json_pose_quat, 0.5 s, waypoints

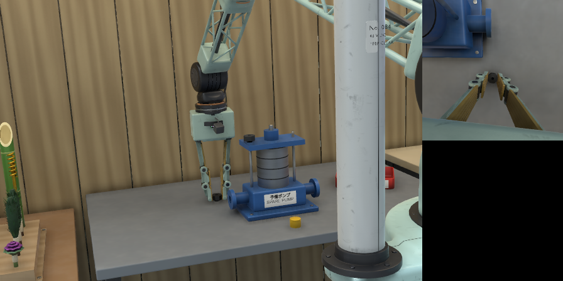R 995 130 29, 0 0 -100, 13 99 0, 28. Camera -583 512 536, 95 -23 -21, -24 -97 -6
{"arm": {"position": [0.995, 0.130, 0.029], "rotation": [0.000, -0.065, -0.998, 0.000], "gripper": 0.028}}

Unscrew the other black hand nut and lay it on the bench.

{"arm": {"rotation": [0.000, -0.065, -0.998, -0.001], "gripper": 0.046}}
